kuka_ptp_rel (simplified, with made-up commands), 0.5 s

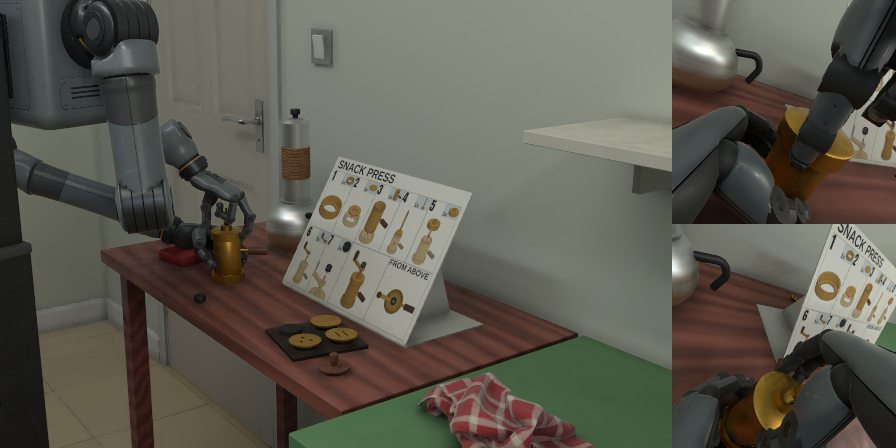R joints -4 12 -51 109 -32 -107 102, 390 -111 110, 1 0 -100, 52 -85 0, 60, tips 17 7 123, 27 83 124, 6 83 125, -14 43 56. L joints 4 25 -60 93 45 -7 42, 390 -108 42, -18 -86 -47, -98 21 0, 50, tips 17 -13 124, 26 -78 125, 6 -80 124, -14 -42 56. Torso joints 778. Base. Camera -830 -1445 616, 74 62 -27, 65 -76 0

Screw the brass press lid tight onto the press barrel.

R: PTP_REL {A1 -0.17, A2 1.42, A3 -0.44, A4 1.32, A5 0.55, A6 1.33, A7 -1.90}
R: GRIP(64.2)
R: SET_thumb({thumb_x -2.0, thumb_y -23.0, thumb_z 1.6})
R: SET_index({index_x 0.9, index_y 11.4, index_z 0.9})
R: SET_middle({middle_x 0.0, middle_y 10.4, middle_z 1.4})
L: GRIP(34.9)
